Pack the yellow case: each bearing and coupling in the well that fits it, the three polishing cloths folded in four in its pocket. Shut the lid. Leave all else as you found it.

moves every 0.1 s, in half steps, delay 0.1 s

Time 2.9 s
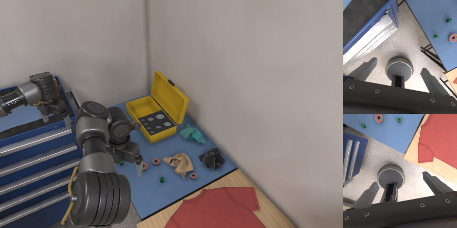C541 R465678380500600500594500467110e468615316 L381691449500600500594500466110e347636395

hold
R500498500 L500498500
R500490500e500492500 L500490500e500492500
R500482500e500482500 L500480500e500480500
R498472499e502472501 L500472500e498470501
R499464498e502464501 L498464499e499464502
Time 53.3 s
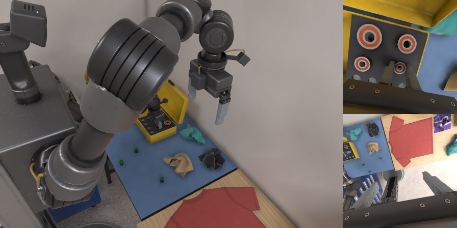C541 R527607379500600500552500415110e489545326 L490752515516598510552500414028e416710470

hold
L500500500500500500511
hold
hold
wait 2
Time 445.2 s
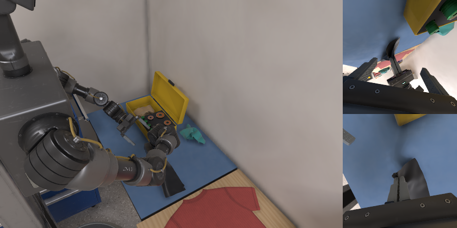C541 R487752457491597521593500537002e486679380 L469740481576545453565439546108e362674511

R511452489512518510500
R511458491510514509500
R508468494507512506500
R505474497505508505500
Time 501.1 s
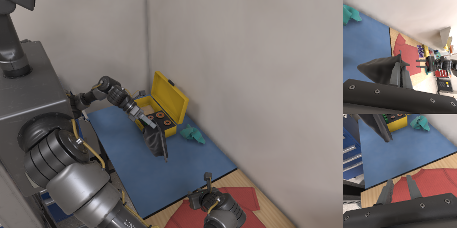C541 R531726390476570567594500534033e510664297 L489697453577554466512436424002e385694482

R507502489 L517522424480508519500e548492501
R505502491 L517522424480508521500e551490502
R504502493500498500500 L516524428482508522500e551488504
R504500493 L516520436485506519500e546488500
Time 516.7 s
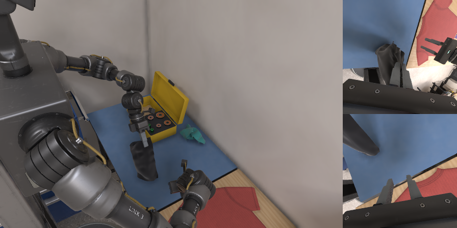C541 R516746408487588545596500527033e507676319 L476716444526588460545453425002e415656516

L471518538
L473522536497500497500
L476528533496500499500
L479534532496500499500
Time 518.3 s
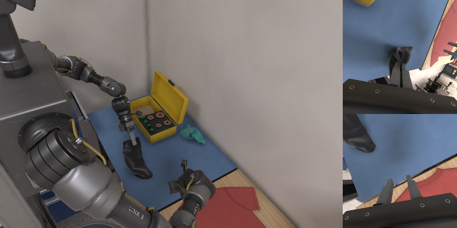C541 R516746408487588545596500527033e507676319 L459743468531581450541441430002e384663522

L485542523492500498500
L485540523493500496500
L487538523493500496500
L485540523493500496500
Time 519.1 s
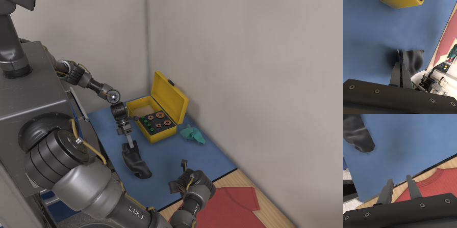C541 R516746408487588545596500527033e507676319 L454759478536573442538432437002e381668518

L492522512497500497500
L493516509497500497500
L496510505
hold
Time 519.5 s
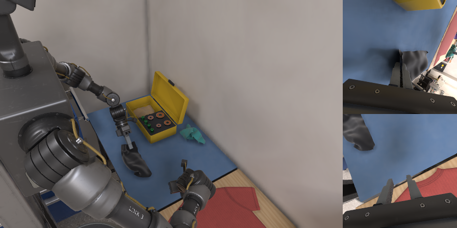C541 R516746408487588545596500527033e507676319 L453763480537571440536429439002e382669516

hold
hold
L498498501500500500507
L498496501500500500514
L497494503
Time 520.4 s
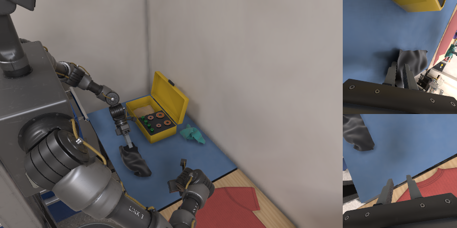C541 R514746410489589544597500525033e507677319 L451762482537571440536429439017e381669517

R457506544486520498500 L490478520500502500504
R462506539486520498500 L496482515508508500500
R471506531488516499500 L500488508516514500500e508476517
R477508525490512499500 L503492503523516500500
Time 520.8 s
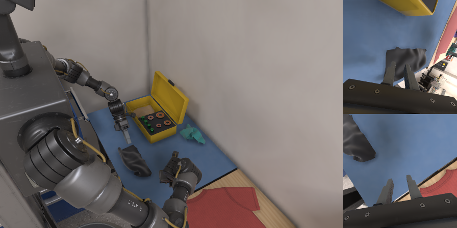C541 R506747418496593537599500511033e504681329 L450758485535573441534431436021e379665520

R477508523492512500500 L503494503525518499503
R475508524494512500500 L506494502525520499500
R475508522494512500500 L506494502525520499500
R477508523492512500500 L506494500527520499500
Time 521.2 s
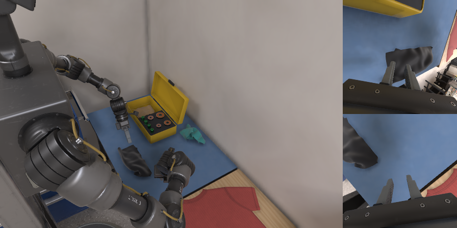C541 R502749423498595532600501503033e501683337 L451757486529582450524444421024e381661523

R477508523492512500500 L508494500527520499503
R477508523491510502500 L511494499525520501500
R477508523491510502500 L509494498525520501500
R479508525492512500500 L508494500525520499500
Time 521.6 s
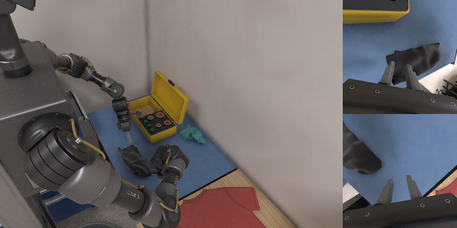C541 R497751427500597526600501495033e498684345 L452756486523590463512459409027e385659524

R477508525492512500500 L508492500525520499503
R475508524494512500500 L510492501527520499500
R477508523494512500500 L510492501527518499500
R478510521492512500500 L509494498525518499500
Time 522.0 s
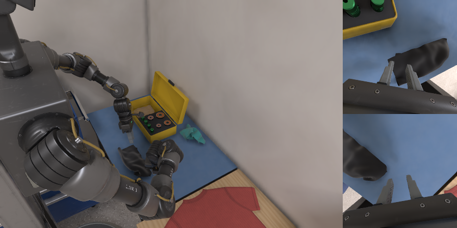C541 R491753433502598520599501485033e493685356 L454754486519596479497479402030e392658524

R478506521492510500500 L511492499523520498500
R480506519494508500500 L508494502523518500500
R483506518496508501500 L508494500518514501503
R486506513496508501500 L506496500515510500500
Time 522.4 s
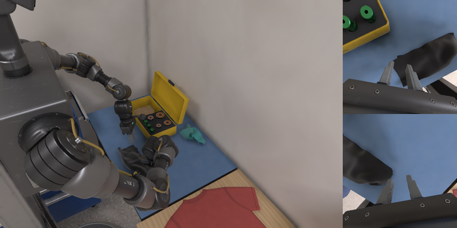C541 R488754437503599516598501479033e490685362 L456753486518598491486493401030e395658523

R489502509496506501500 L504496499513508499500
hold
R498500501 L500498500502502501500
hold
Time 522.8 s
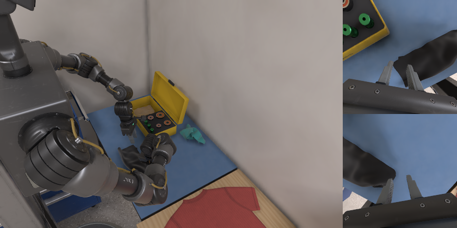C541 R486755438503599514597500476033e488685366 L457752486518598496481500402033e398658522

hold
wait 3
R499508504498498499500 L497512503
R496516507496496501500 L493526509501498502500e501504496
R492524512491496502500 L490538514501498504500
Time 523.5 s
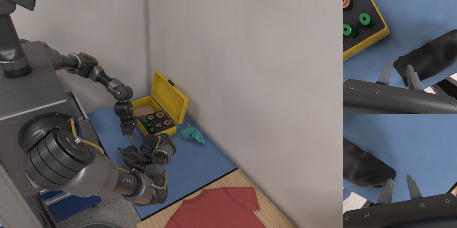C541 R486755438503599513597500476033e488685366 L457753487517598496481500402033e398658522

R490528514491494502500 L491540518
R492528514491494502500 L489542516501498504500
R493528509493496502500 L490540514
R494528507496498501500 L496534507
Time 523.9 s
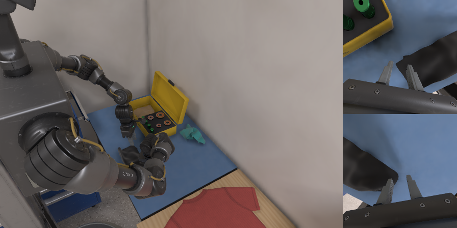C541 R484762441501600506598500480033e486682374 L455762490514599497483500402033e399661519

R498528501 L497528503
R499524502 L500522500
R500520500500500500496 L498516499500500500495
R498510499 L499510498
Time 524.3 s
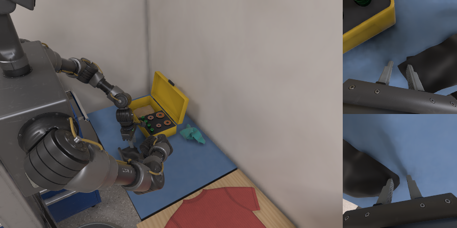C541 R483767442501600505598500481033e485682376 L454768491514599497483500401034e399664518

R496502501502500501490 L500506494500500500490
R496502501 L500506494
R496502501500500500495 L500506494500500500495
R493502502 L498506491
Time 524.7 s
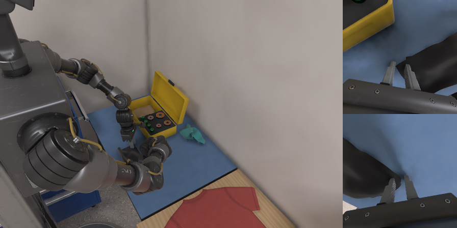C541 R483768442501600506598500481018e484682376 L454768490514599497483499402018e399664517

R493502502500500500495 L498506493500500500494
R493502502 L498506491
R494502500500500500496 L498506493502500501497
R494502500 L498506491
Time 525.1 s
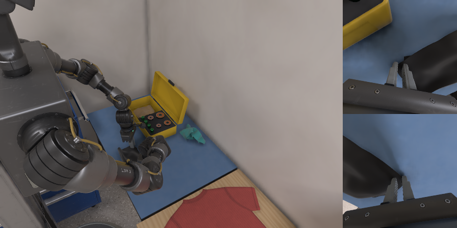C541 R481768442501600506598500481008e484682376 L454768489514599497483499402009e399664517

R494502500500500500497 L498506491500500500497
R493502502 L497506489
R493502502500500500505 L498506493
hold
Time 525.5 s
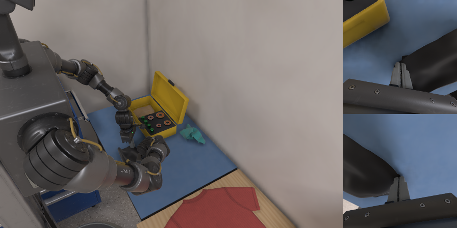C541 R480768443501600506598500481002e483682376 L454768488514599498483500401001e399665517

hold
R498502499500500500495
L498506493
hold
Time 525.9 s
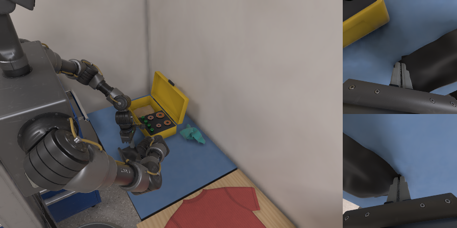C541 R480768443501600506598500481001e483683376 L454768488514599498483500401001e399665517

hold
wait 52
L499500496500500500511
L499494496499500502517
L498492499496500505500
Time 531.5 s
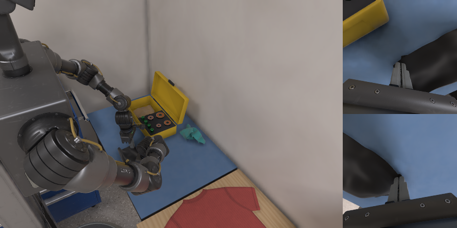C541 R480768443501600506598500481001e483683376 L453768487514599498483500401010e399665517

L499492504495500509506
L498494506495500511500
L500496506495500511503
L500496506497500512500
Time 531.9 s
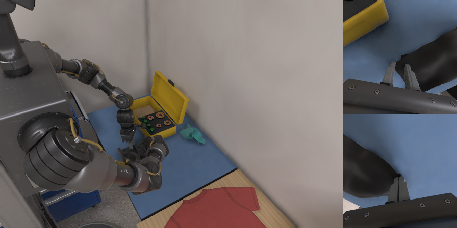C541 R480768443501600506598500481001e483683376 L453766487509600495483497402023e401664517

L500496506497500510508
L502498509
L502504515
L501508511
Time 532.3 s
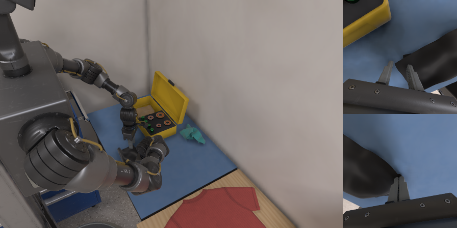C541 R480768443501600506598500481001e483683376 L453766489503600493483494402034e404663516

L501512504
L500512500
L500510500500500500495
L499504498
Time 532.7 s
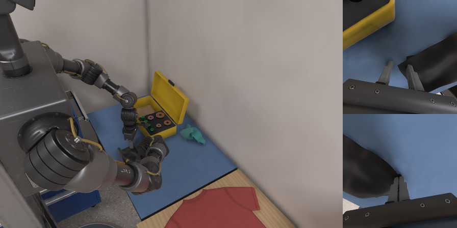C541 R480768443501600506598500481001e483683376 L453768490503600493483493402034e405664516

L499504496498500499490
L498504491
L498502491498500499495
L499504489
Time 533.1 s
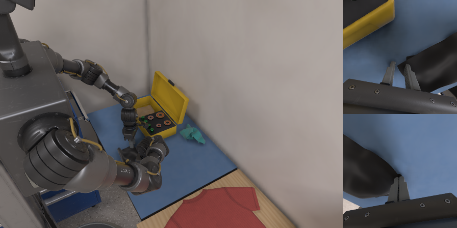C541 R480768443501600506598500481001e483683376 L453768490503600493483493402019e404664515

L498504491500500500495e506498500
L499504489
L497504489498500501495
L497504487
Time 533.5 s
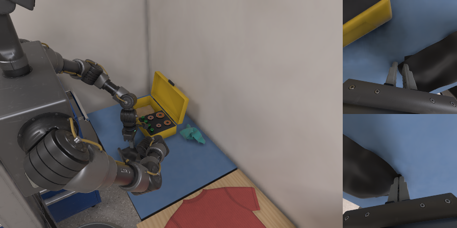C541 R480768443501600506598500481001e483683376 L453768489503600493483494402014e405663516

L499504489498500499497
L499504489
L498504491
hold
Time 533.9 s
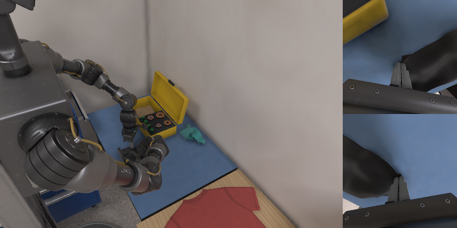C541 R480768443501600506598500481001e483683376 L453768487503600492483493402000e405664515

hold
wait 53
L499496496500500500510
L499488496500500500522
L499480502502500499500
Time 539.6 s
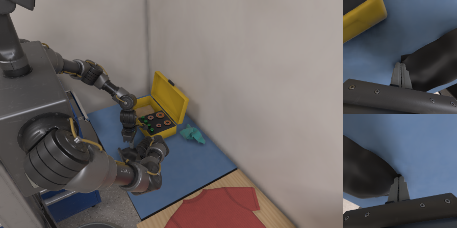C541 R480768443501600506598500481001e483683376 L453768487503600492483493402001e405664515

L500476506505500497514
L500478508507500498500
L502480507507500498505
L502484507505500497500
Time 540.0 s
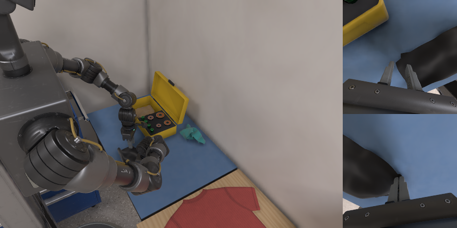C541 R480768443501600506598500481001e483683376 L452763488504600496483497402034e404662517

L501488504505500497500
hold
hold
hold
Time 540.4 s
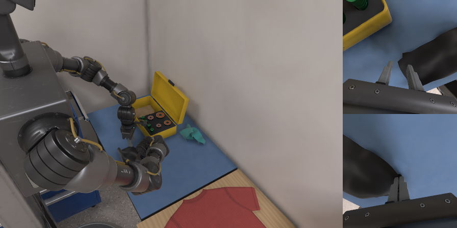C541 R480768443501600506598500481001e483683376 L453761488506600499483500401034e403661518

L500512500499500502500
L498524499499500504500
L498530499
L498528499499500502500
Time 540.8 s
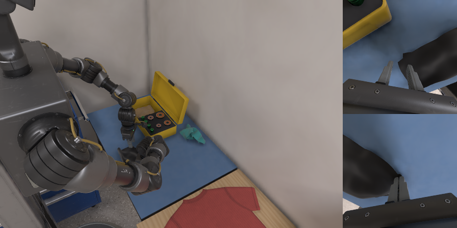C541 R480768443501600506598500481001e483683376 L452764488504600498483499401034e404662517

L500524500
L500518500500500500496
L501510496
L500506494498500499491
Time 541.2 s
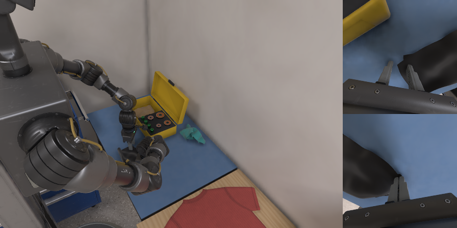C541 R480768443501600506598500481001e483683376 L452768488504600498483499401033e405664515

L498506491
R500502500 L499506496500500500495
L498506493
L497506495500500500495
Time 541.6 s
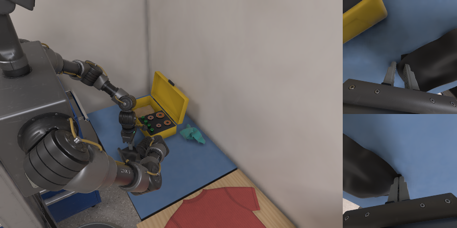C541 R480768443501600506598500481001e483683376 L452768487503600497483498402020e405664515

L498506493
L498506493498500499495
L498506491
L498506493498500501497
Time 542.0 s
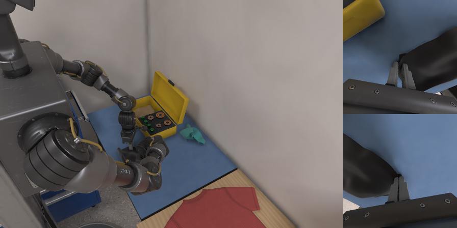C541 R480768443501600506598500481001e483683376 L452768486504600497483497402010e405665515

L498506491496500501500
L498506493496500501495
L498506493494500500500
L498506493
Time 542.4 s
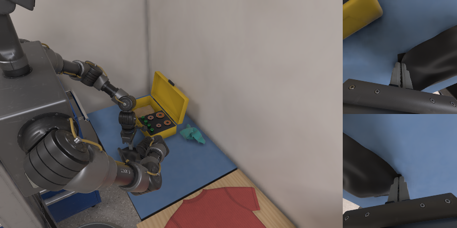C541 R480768443501600506598500481001e483683376 L452768485503600494483495402001e405665515

hold
L498506493498500501500
hold
hold
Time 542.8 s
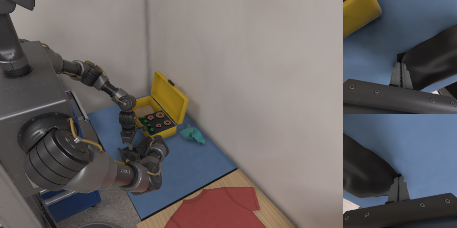C541 R480768443501600506598500481001e483683376 L452768485502600493483493402001e405665515

hold
R502488499504494499500 L501490496500508494500
R505472497511490499500 L505474497502514486500
R507460496515486498500 L508458500503518480500
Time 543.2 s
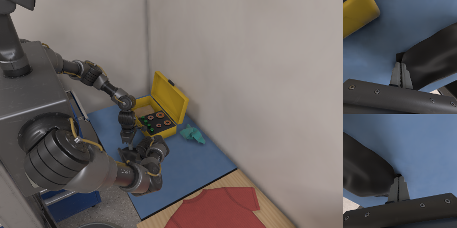C541 R480766442501600508599500484001e483683375 L452767484505600493479494402001e404665515

R507454496517482498500 L511450499504520478500e471470531
R512452495518480497500 L513446497502524478500
R516450494520480495500 L518448497498524479500
R521452493520480495500 L521450498495524480500
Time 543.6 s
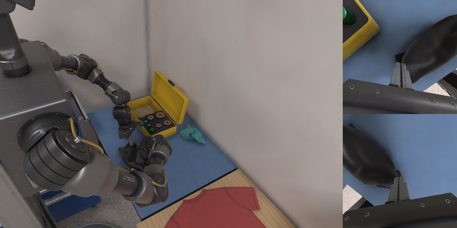C541 R482757441502598520600499496001e489684366 L454757484519598493465500406001e398659521

R521452491518480495500 L522452496495524480500
R519458491516482496500 L521458493497522482500
R517462492516484496500 L516462494496520484500
R514470495513486497500e527490468 L514470495497516489500
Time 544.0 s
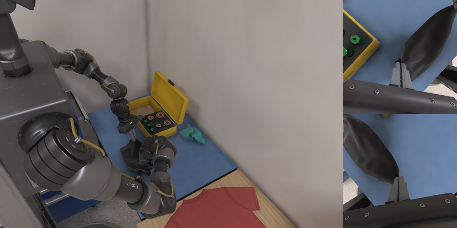C541 R486747440501595532600496509001e495684356 L459747483529595486451503413001e392654525

R511478497509490498500 L511478499496510491500
R507488498504494499500 L507488498497506495500
hold
hold
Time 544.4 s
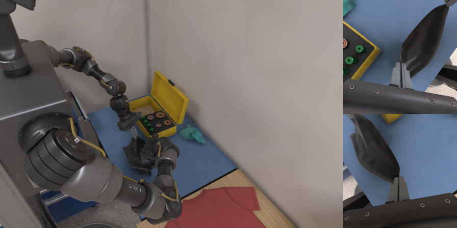C541 R488743439500593538599494515001e499682351 L461743483533593482445504417001e390652527

hold
hold
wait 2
R507482496505496497500 L507484496501504496500
R517464492507492496500 L517464492502510492500
